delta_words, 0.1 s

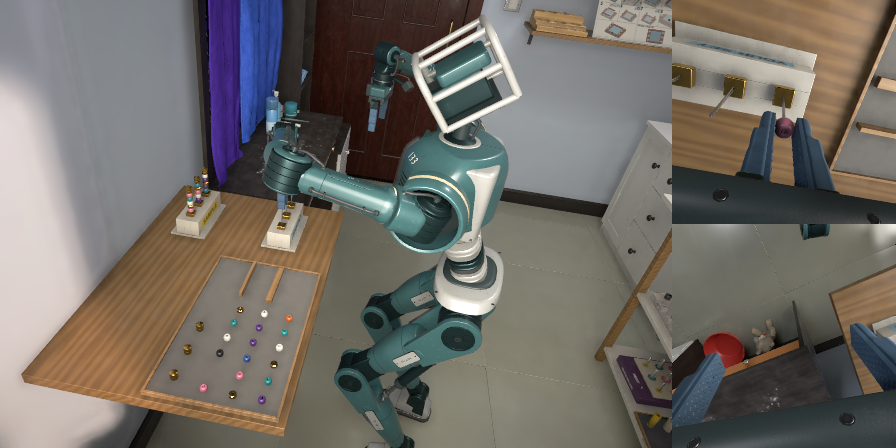R 187 583 1435, 0 100 0, -34 0 -94, 110. L -80 739 1156, 0 100 -1, -17 -1 -99, 16. Base. Camera 883, 6 57 82, 100 -10 0

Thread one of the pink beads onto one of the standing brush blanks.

R right 0 L down 26 close 4 B500500500
